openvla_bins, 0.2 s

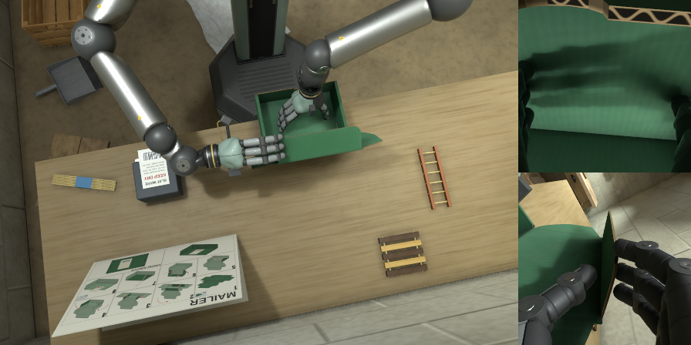R 46 -66 955, 99 -16 4, 6 16 -98, 13, tips 0 -16 145, 23 16 146, 0 15 147, -23 14 147. L 138 -165 1182, -1 39 92, 99 -15 7, 126, tips 0 71 147, 23 -68 149, 0 -74 147, -23 -74 147. Base. Camera 2009, 0 -20 -98

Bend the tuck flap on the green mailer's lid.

126 124 126 150 124 127 10 128 128 128 128 128 128 128 127 128 128 128 128 129 127 129 128 128 128 255 128 129 129 128 126 128 128 128 128 128 128 128 128 128 128
